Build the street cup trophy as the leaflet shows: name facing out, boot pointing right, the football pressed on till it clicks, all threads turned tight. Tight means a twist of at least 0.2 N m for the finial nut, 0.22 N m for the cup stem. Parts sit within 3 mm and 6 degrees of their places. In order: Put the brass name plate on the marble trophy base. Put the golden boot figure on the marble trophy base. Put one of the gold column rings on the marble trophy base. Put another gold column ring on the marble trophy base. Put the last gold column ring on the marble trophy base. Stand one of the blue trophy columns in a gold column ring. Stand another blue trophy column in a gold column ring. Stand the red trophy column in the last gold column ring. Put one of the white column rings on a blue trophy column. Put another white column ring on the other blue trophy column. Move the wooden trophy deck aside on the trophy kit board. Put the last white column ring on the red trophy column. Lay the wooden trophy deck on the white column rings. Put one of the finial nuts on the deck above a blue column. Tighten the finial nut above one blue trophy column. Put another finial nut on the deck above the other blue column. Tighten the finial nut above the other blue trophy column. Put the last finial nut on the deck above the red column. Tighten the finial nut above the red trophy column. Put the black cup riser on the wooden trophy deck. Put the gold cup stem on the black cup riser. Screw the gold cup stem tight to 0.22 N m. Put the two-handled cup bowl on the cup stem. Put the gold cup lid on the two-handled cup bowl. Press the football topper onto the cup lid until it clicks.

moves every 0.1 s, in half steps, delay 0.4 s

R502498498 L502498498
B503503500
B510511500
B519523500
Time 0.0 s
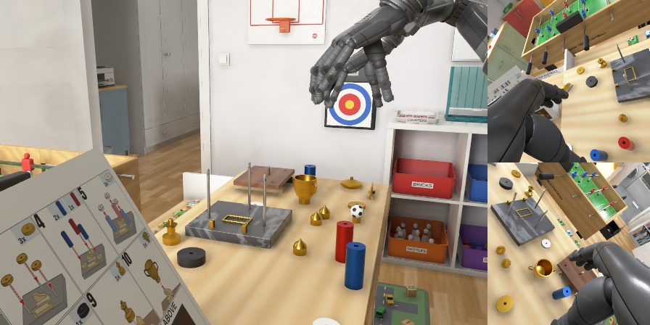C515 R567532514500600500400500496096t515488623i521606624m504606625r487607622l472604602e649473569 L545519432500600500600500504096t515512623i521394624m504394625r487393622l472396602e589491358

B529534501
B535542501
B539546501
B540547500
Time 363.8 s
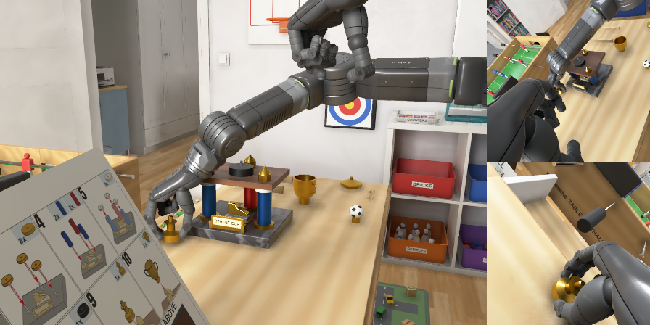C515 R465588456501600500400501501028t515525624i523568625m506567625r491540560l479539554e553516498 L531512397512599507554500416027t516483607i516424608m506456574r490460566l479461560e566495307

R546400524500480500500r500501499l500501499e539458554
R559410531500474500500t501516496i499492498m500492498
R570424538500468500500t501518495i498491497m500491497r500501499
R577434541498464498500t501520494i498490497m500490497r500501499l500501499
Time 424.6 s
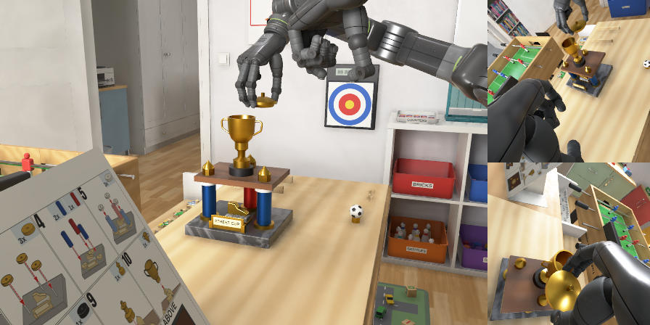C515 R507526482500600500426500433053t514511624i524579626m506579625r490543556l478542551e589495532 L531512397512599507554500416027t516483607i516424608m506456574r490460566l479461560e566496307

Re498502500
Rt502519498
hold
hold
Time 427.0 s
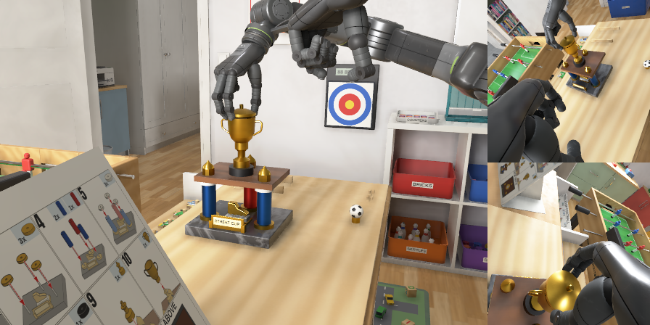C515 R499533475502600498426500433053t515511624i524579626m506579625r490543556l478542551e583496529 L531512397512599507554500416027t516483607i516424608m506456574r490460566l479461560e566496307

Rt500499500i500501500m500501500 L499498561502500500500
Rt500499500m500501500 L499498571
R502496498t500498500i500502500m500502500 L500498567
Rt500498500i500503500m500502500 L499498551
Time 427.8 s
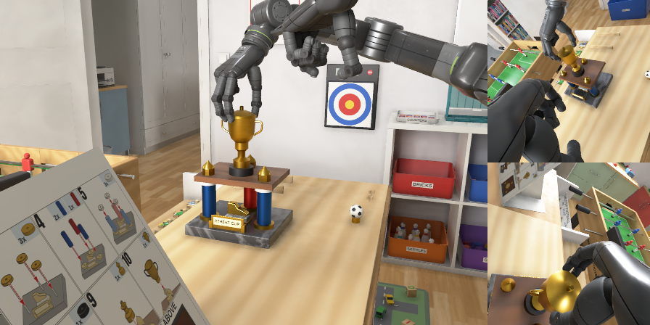C515 R499533475502600498426500433058t514508624i524581626m506581625r490543556l478542551e583496529 L530512412512599507553500415027t516483607i516424608m506456574r490460566l479461560e560493319

R516448500500496500500i499500500r500500503l501498505 L502498498
R536460504500490500500r500500502e519490508
R564486506500482500500r500500502e538506525
R590510508500474500500r500500502l500500502e553526538
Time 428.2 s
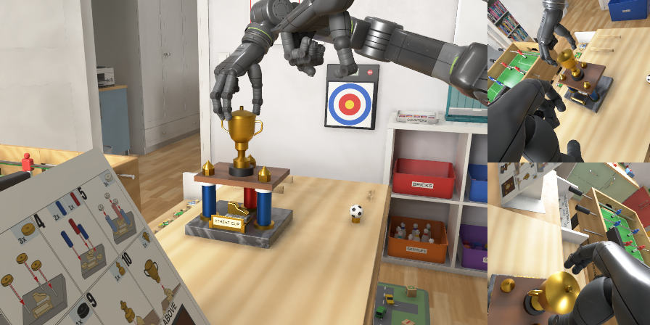C515 R500530475502600498426500433070t514504624i524589626m506589625r490540560l478541554e583494529 L530512414512599508554500416027t516483607i516424608m506456574r490460566l479461560e560493320

R605534509502470500500r500500502e564540545
R608546510502470500500r500500502e568548544
R605560507502470500500r500500502e568550537
R603566506500470500500e570554534
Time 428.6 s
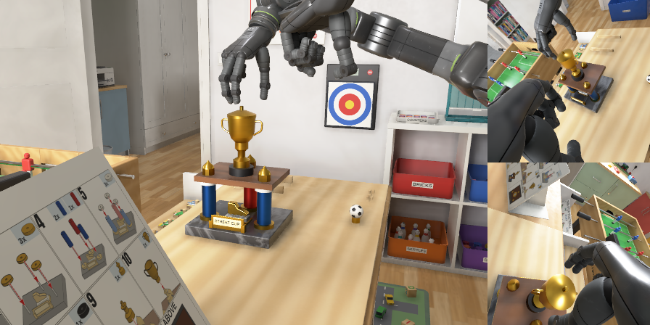C515 R508525476502600498432500427070t514504624i523589626m506589625r490540563l479539558e589495533 L530512414512599508554500416027t516483607i516424608m506456574r490460566l479461560e560493320

R599572507500470500500e572554528
R596572509500472500500
R592578508500474500500
R589582505500476500500
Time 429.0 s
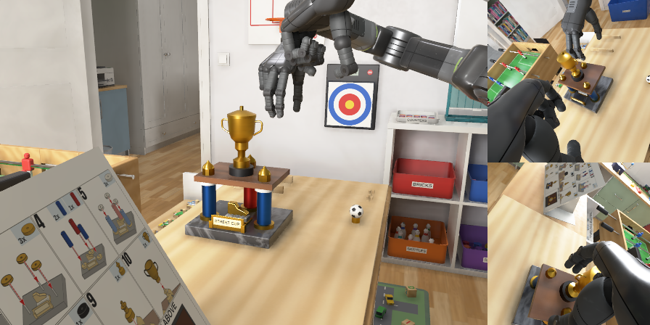C515 R530536478501600499450500413070t514504624i523589626m506589625r490540566l478539560e603505541 L530512414512599508554500416027t516483607i516424608m506456574r490460566l479461560e560493320

R583588506500476500500
R577592505500478500500
R565598504500480500500
R554598504500484500500
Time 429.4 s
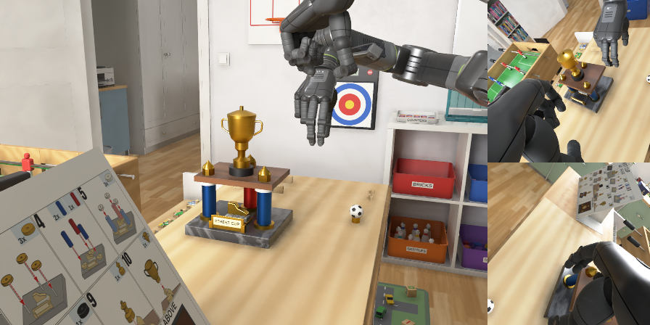C515 R548551480500600499466499406070t514504624i523589626m506589625r490540566l478539560e617515545 L530512414512599508554500416027t516483607i516424608m506456574r490460566l479461560e560493320

R536586504502490500500
R520564500
R509534498
R502512498
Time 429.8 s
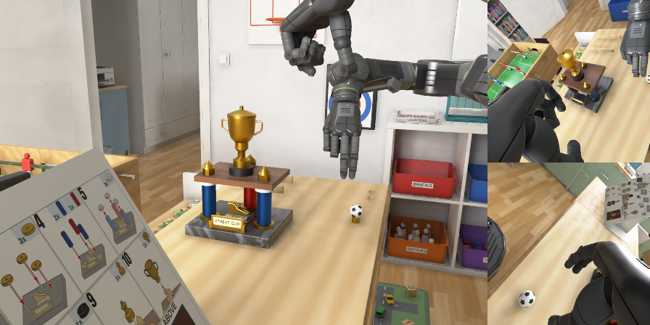C515 R561571481500600499479499402070t514504624i523589626m506589625r490540566l478539560e629521545 L530512414512599508554500416027t516483607i516424608m506456574r490460566l479461560e560493320

R500500498500500500500
hold
hold
hold
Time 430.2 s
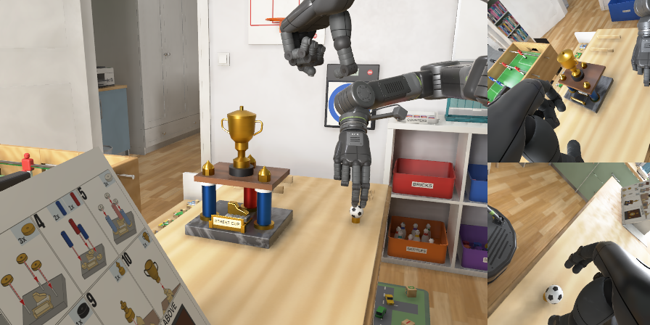C515 R564579482500600500481500402070t514504624i523589626m506589625r490540566l478539560e630521545 L530512414512599508554500416027t516483607i516424608m506456574r490460566l479461560e560493320

hold
R500496498 L503498495
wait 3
Rt501503500i500499500m500497500
Rt501509500i500494500m500492500
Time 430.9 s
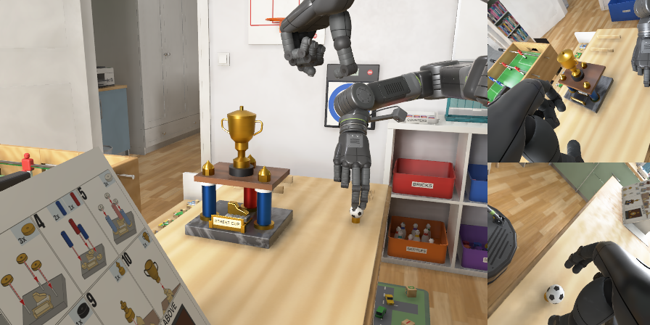C515 R563579482500600500481500402070t514504624i523589626m506589625r490540566l478539560e630521545 L530512414511599508554500416027t516483607i516424608m506456574r490460566l479461560e560494320

Rt501512500i500490500m500488500
Rt500512500i500490500m500488500
Rt500504500i500490500m500495500
Rt500503500i500495500m500496500
Rt500502500i500496500
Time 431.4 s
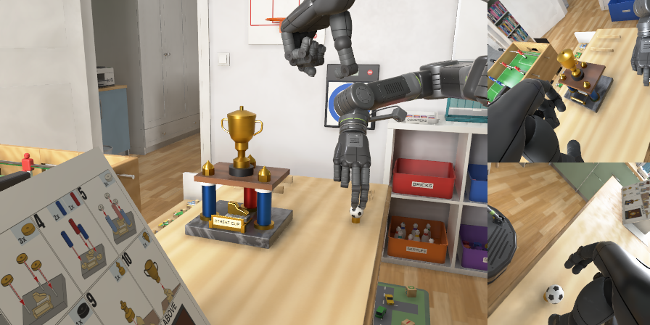C515 R563579482500600500481500402061t515509624i523586626m506584625r490540566l478539560e630521545 L530512414512599508554500416027t516483607i516424608m506456574r490460566l479461560e560494320

Rt500503499i500497499m500497499
Rt501514498i500492498m500492498r500500498l501500498
Rt500502500i500499500m500499500r499500500l501500500
Rt500498501i500502501m500502501r500500501
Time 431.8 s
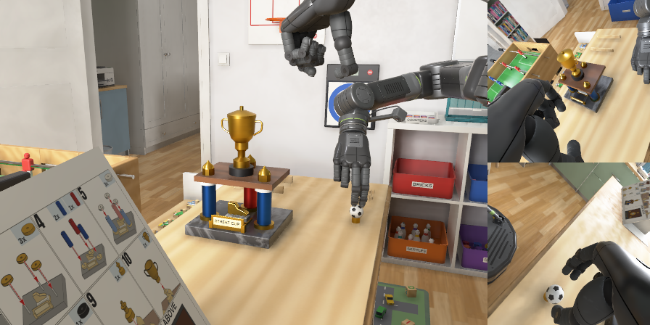C515 R563579481500600500481500402043t515517624i523575626m506575625r490540566l478539560e630521545 L530512414512599508554500416027t516483607i516424608m506456574r490460566l479461560e560494320

Rt499494501r500500501l500500501
hold
hold
R500518500
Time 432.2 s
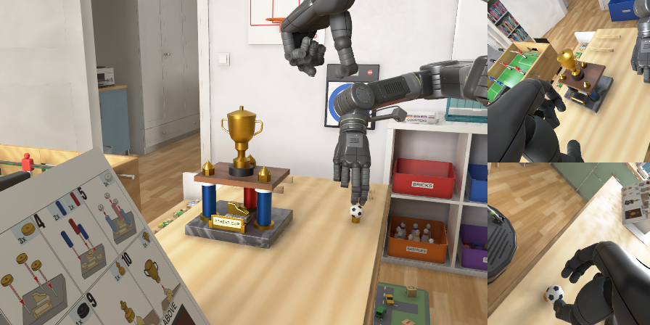C515 R563579481500600500481500402032t516524624i523571625m506571625r490540565l479539559e630521545 L530512414512599508554500416027t516483607i516424608m506456574r490460566l479461560e560494320

R500536500500498500500
R500540500
R502526498 L500498498
R500512498
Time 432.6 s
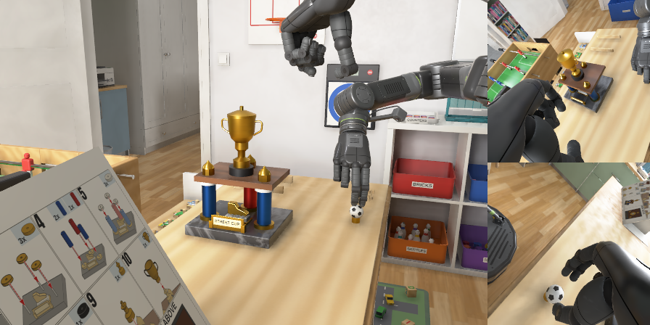C515 R563580482500600500481500402039t515519624i523574626m506574626r490540566l479539560e630521545 L530512414512599508554500416027t516483607i516424608m506456574r490460566l479461560e560494320

hold
hold
hold
Rt500506500i500493500m500494500
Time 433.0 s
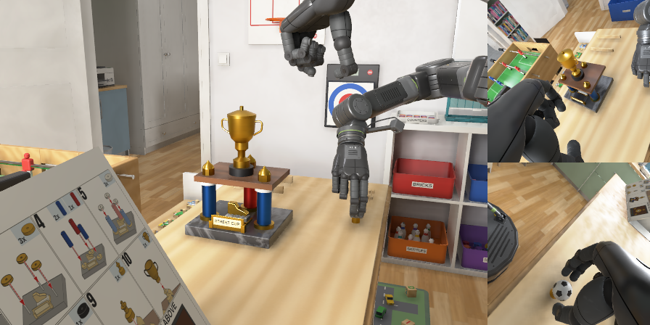C515 R563587482500600500482500402039t515519624i523574626m506574626r490540566l479539560e628520545 L530512414512599508554500416027t516483607i516424608m506456574r490460566l479461560e560494320

hold
Ri500493500m500494500
Rt500504500i500493500m500494500
Rt500504500i500493500m500494500
Rt500499500i500498499m500494500
Rm500497500
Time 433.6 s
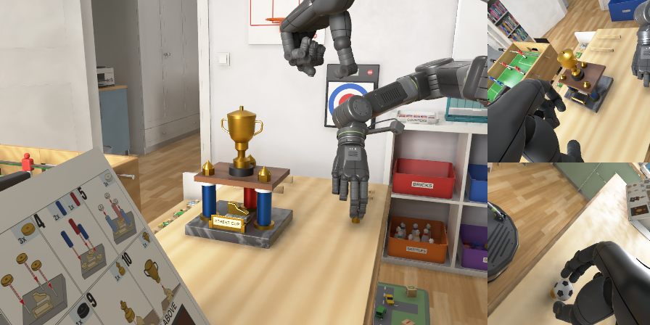C515 R563587482500600500482500402028t515525624i523567626m506569626r490540566l479539560e628520545 L530512414512599508554500416027t516483607i516424608m506456574r490460566l479461560e560494320

R502498498t501513497i499491498m500495498r500500499l500500499
Rt502524493i499487497m499492496r500500497l500500497
Rt502524493l501500497
R502494498i498487496m499491496r500500497
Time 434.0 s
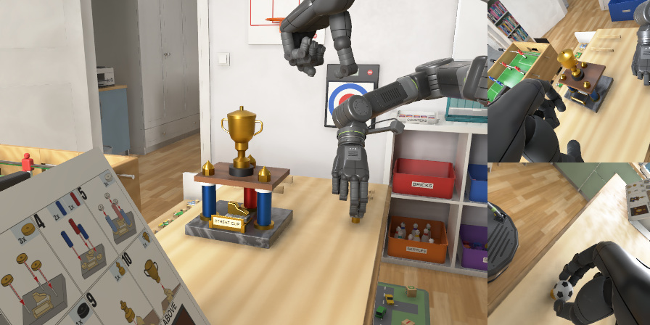C515 R563587482500600500482500402026t515523625i524564626m506564626r490540566l479539560e628520545 L530512414512599508554500416027t516483607i516424608m506456574r490460566l479461560e560494320

R502490498t503522494m500491496r500500497l501501497
R500476498e509508498
R500456498r500500497 Le502494498
R495428497r500500497l500500498
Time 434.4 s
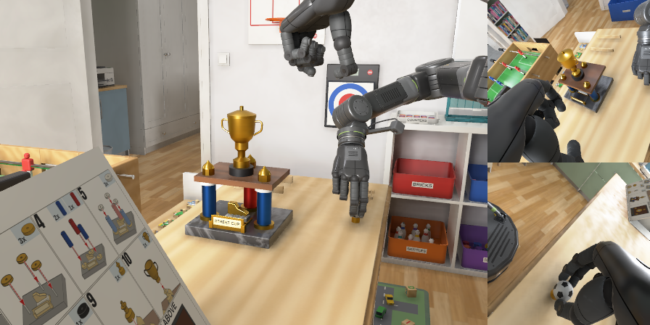C515 R563587482500600500482500402022t514526624i525563626m506563625r490540563l479539557e628520545 L530512414512599508554500416027t516483607i516424608m506456574r490460566l479461560e560494320

R484404497
R470390496r500501497l500500498
R456390494t504525492i497486495m500490495l500501498
R444394492t504528491i497484495m499489495
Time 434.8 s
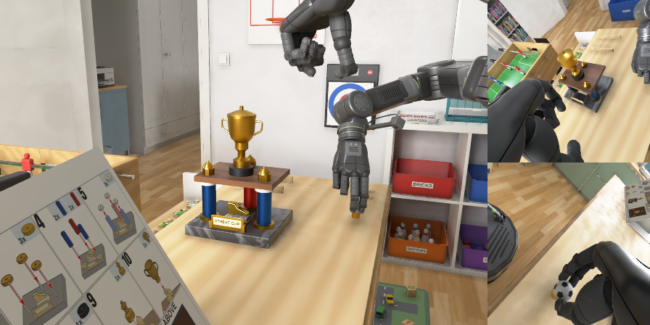C515 R563579482500600500482500402022t514526624i524563626m506563625r490540560l479540554e629522545 L530512414512599508554500416027t516483607i516424608m506456574r490460566l479461560e560493320

R437400490500498500500t504530490i497483494m499488495r499501499
R426402490r499502499l500501499e417450488
R420408491500498500500e418442482 Le500496500
R416414490500498500500e418438474
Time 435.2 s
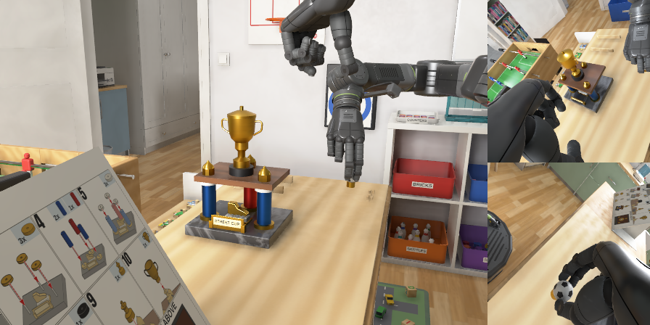C515 R556561481500600500482500402022t515526624i524563626m506563625r490541557l479541552e621518545 L530512414511599508554500416027t516483607i516424608m506456574r490460566l479461560e560493320

R414422489
R410424488502498500500
R406426490
R404432489500498502500
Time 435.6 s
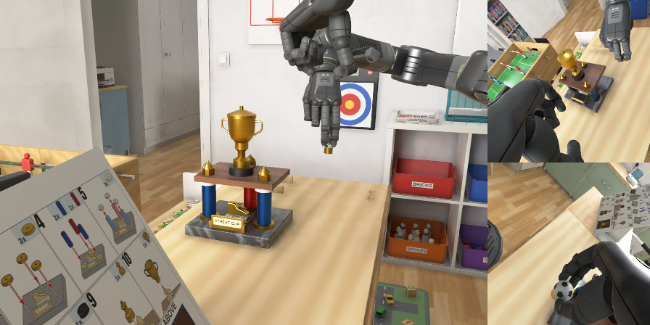C515 R540541479500600499483499401021t514526624i524563626m506563625r490542556l478542551e605507542 L530512414511599508554500416027t516483607i516424608m506456574r490460566l479461560e560492320

R402434489500498502500e417452439
R403440487e417454431
R406446488502498502500e420460425
R424466490e433474434
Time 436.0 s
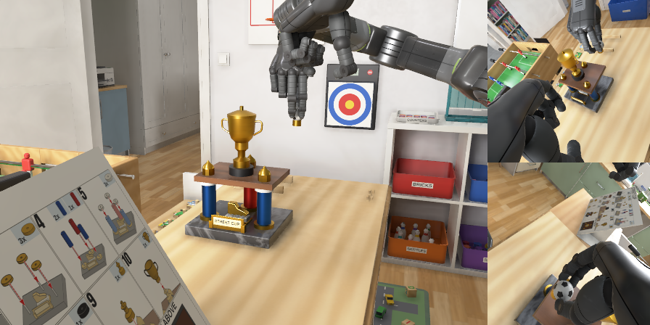C515 R524529478501600500484500401021t514526624i524563626m506563625r490542556l478542551e589497533 L530512414512599508554500416027t516483607i516424608m506456574r490460566l479461560e560493320

R450488495
R476504499
hold
R500500498
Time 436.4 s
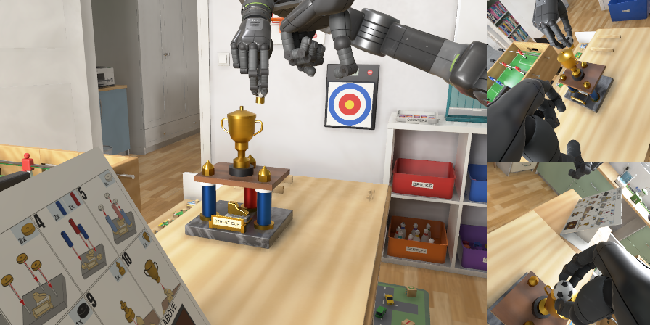C515 R503517475500600500486500401021t514526624i524563626m506563625r490542556l478542551e574490520 L530512414512599508554500416027t516483607i516424608m506456574r490460566l479461560e560493320

hold
Rt505530489i497482493r500501500
hold
hold
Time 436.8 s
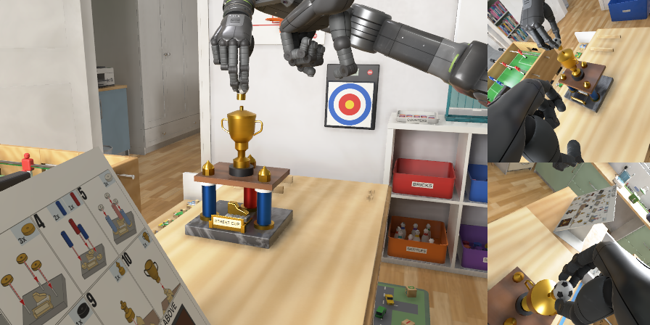C515 R500518476500600500486500401021t514526624i524563626m506563625r490542556l478542551e571490517 L530512414511599508554500416027t516483607i516424608m506456574r490460566l479461560e560493320

hold
R504496499
hold
hold
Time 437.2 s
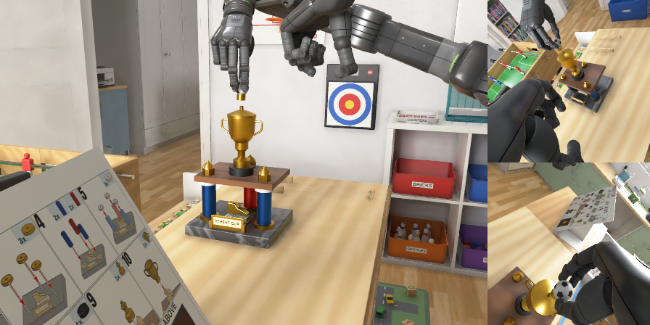C515 R499518475500600500486500401021t514526624i525563626m506563625r490543556l478542551e571490517 L530512414512599508554500416027t516483607i516424608m506456574r490460566l479461560e560493320

hold
R503506497501500496500
R501514494501500494500
R501514494501498494500
R501508496
R502502498
R504500499
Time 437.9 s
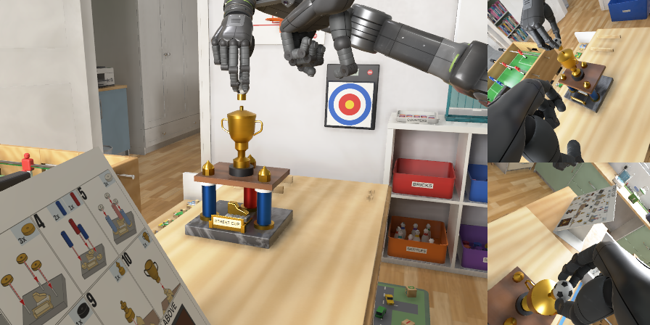C515 R500519475501600500486500401021t514526624i525563626m506563625r490543556l478542551e571490517 L530512414511599508554500416027t516483607i516424608m506456574r490460566l479461560e560493320

hold
R502498498
hold
R500498498
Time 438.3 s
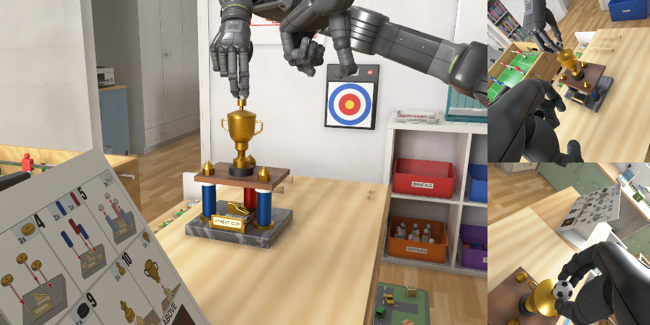C515 R500521475503600500487501401021t514526624i525563626m506563625r490543556l478542551e570491517 L530512414512599508554500416027t516483607i516424608m506456574r490460566l479461560e560493320

R500498498
R501498496t506530490i495481493
R503498497
hold
R505498497
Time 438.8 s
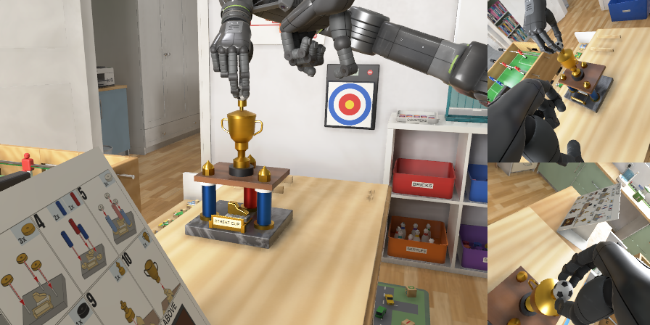C515 R500521475503600500487501401021t514526624i525563626m506563625r490543556l478542551e570491517 L530512414512599508554500416027t516483607i516424608m506456574r490460566l479461560e560493320

R504498499
hold
R502498500t502530489i498481493m501490496
R502502498
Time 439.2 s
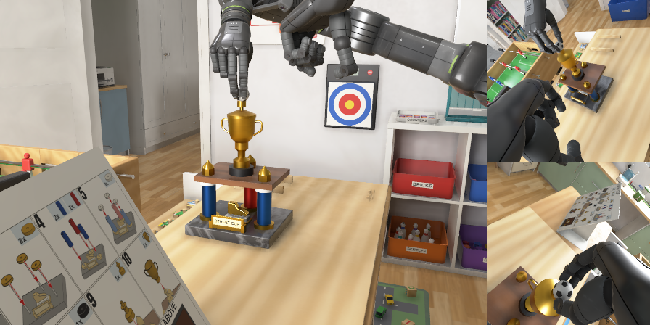C515 R500522475503600500487501401021t517526625i522563626m505561625r490543556l478542551e570491517 L530512414512599508554500416027t516483607i516424608m506456574r490460566l479461560e560493320

R502504498
R503504497
hold
Rt501530489m499490495
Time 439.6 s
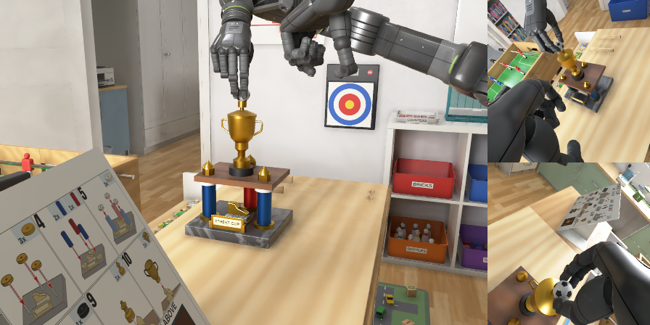C515 R500522475503600500487501401022t517526625i522563626m506562625r490543556l478542551e570491517 L530512414512599508554500416027t516483607i516424608m506456574r490460566l479461560e560493320

R502496498
hold
R502498498t503542481i498475490m499484492
Rt505547476i497473488m499481490
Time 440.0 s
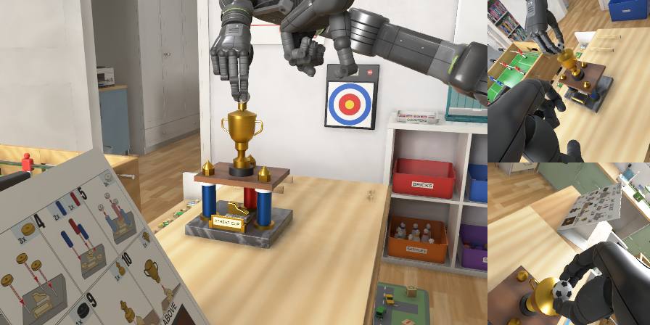C515 R500523475503600500487501401022t517526625i522563626m507562625r490543556l478542551e571492517 L530512414512599508554500416027t516483607i516424608m506456574r490460566l479461560e560493320

R502504498t506549474i494470486m499478489
R502506498t509544477i489472487m500479490
R502510498t510537483i492475489m500482492r500500499
R502516498t511539482i493474488m502481491
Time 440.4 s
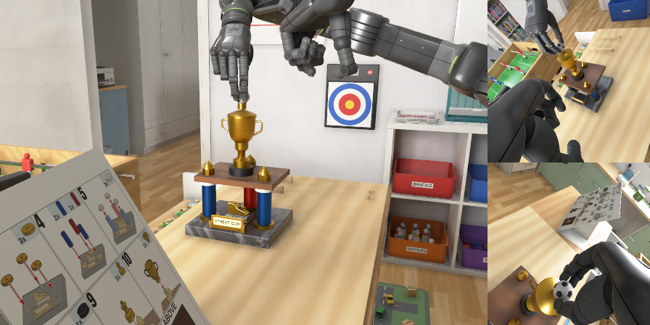C515 R500523475503600500487501401019t514527624i529561626m506562625r490543556l478542551e570492517 L530512414512599508554500416027t516483607i516424608m506456574r490460566l479461560e560493320

R500522500t512544478i495471487m505480490
R500526500t510548474i494469485
R502530500t508548475i491473488m501479489
R502532500
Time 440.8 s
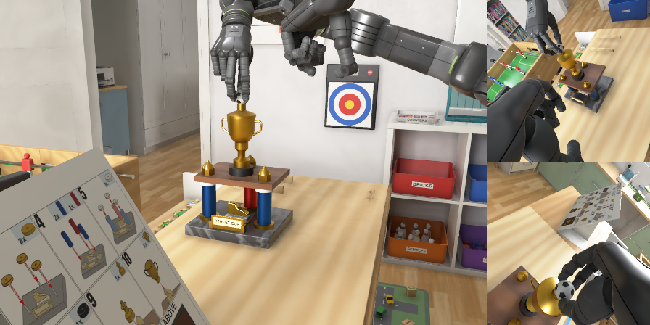C515 R500523475502600500487500401019t511527624i524563626m502560624r490543556l478542551e571492518 L530512414511599508554500416027t516483607i516424608m506456574r490460566l479461560e560493320

R500534502
hold
R500526502503500497500
R502516502
